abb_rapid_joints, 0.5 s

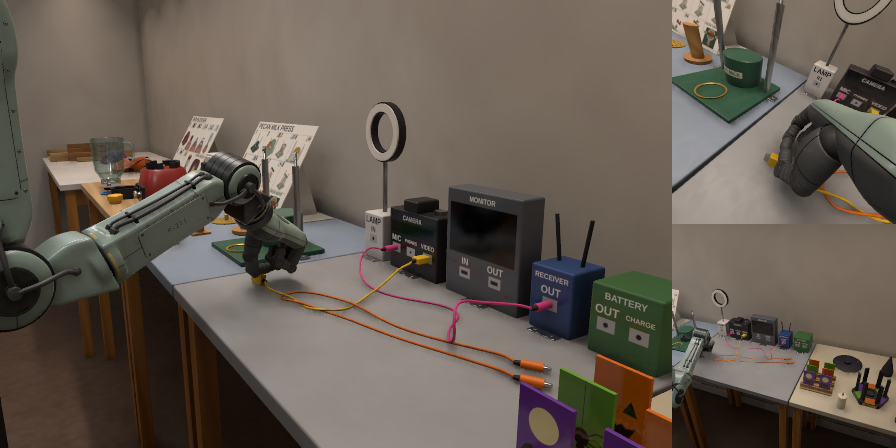R joints -54 -7 118 16 -73 8, 266 414 16, -27 21 -94, 60 80 0, 0, tips 24 49 125, 27 63 129, 9 53 74, -14 51 66. Torso joints 629. Base. Camera 580 -569 346, -17 96 -22, 98 18 -2
MoveAbsJ [-53.8,-6.9,118.4,15.9,-73.0,8.2], vmax, fine, tool0;
g_MoveTo 0.0;
Set_thumb [23.6,48.8,125.4];
Set_index [26.8,62.9,128.8];
Set_middle [8.5,53.0,74.1];
Set_ring [-13.7,51.2,66.3];
Set_torso [628.9];
Set_base [0.0,0.0,0.0];

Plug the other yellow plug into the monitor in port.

MoveAbsJ [-53.9,-4.0,116.9,15.6,-79.2,10.1], vmax, fine, tool0;
Set_thumb [25.5,67.0,112.7];
Set_index [30.5,46.4,115.6];
Set_middle [8.5,54.7,74.7];
Set_ring [-13.6,52.3,66.6];
Set_base [-0.1,0.0,0.0];
